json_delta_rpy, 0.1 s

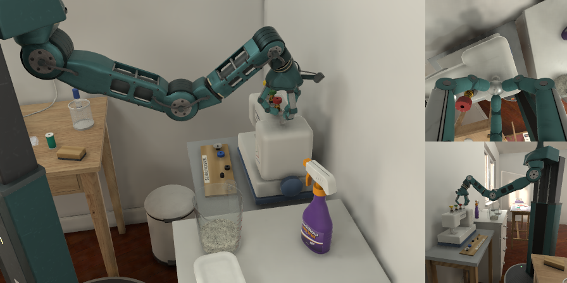R 505 -406 277, 0 0 -100, -100 8 0, 24, tips 0 -21 136, 17 10 136, -17 10 136. Base. Camera -475 -979 909, 64 55 -53, 62 -78 -5

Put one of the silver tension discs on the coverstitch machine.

{"arm": {"position": {"x": -0.8, "y": 0.8, "z": -1.7}, "grip": 0.06}}
